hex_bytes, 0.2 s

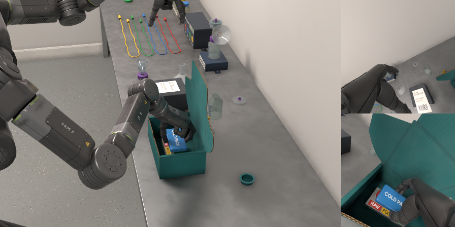R 21 939 1229, 0 100 0, 98 0 19, 50, tips 15 13 124, 23 78 125, 6 78 125, -10 42 56, -22 41 51. L -11 654 1512, 0 100 0, -91 0 -41, 96, tips 15 12 123, 24 -105 124, 6 -106 125, -10 -40 66, -21 -39 60. Base. Camera 1009, 0 57 82, 100 0 0

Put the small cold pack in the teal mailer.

80880883C800800800A227F172983080C867817800867823800800800800800800800800800800800800000800800800800800800800800800800800800800800800800800800
